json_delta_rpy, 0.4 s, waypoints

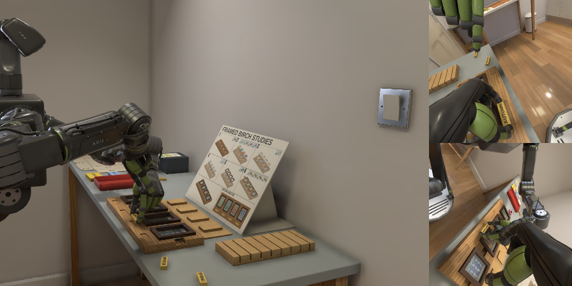R 318 -325 165, 42 4 -91, -9 100 0, 47, tips 15 4 125, 15 90 126, 6 43 74, -10 41 66, -21 39 60. L 331 -207 45, -28 3 -96, -1 100 3, 30, tips 15 -14 124, 15 -75 125, 6 -45 63, -10 -42 56, -22 -42 51. Base. Camera -1 -1382 461, 43 89 -16, 90 -44 3

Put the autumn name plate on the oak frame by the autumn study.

{"right": {"position": {"x": 0.0, "y": 0.0, "z": 0.2}, "rotation": {"roll": 0.0, "pitch": -0.1, "yaw": 0.0}, "thumb": {"thumb_x": -0.9, "thumb_y": -0.4, "thumb_z": -0.1}, "index": {"index_x": 0.0, "index_y": -0.6, "index_z": 0.0}, "middle": {"middle_x": 0.0, "middle_y": 0.0, "middle_z": -0.3}, "ring": {"ring_x": -0.1, "ring_y": 0.1, "ring_z": -0.5}, "little": {"little_x": 0.2, "little_y": 0.0, "little_z": 0.1}}, "left": {"position": {"x": -3.7, "y": -2.7, "z": -3.8}, "rotation": {"roll": 0.5, "pitch": -1.5, "yaw": 0.1}, "grip": 0.16, "thumb": {"thumb_x": 0.1, "thumb_y": -9.5, "thumb_z": -0.8}, "index": {"index_x": 0.8, "index_y": 8.7, "index_z": -0.5}, "middle": {"middle_x": 0.0, "middle_y": 0.0, "middle_z": -0.1}, "ring": {"ring_x": 0.7, "ring_y": 1.0, "ring_z": 1.1}, "little": {"little_x": 0.4, "little_y": 0.0, "little_z": -0.2}}, "base": {"forward": 0.1, "left": -0.6, "turn_left": 0.0}}
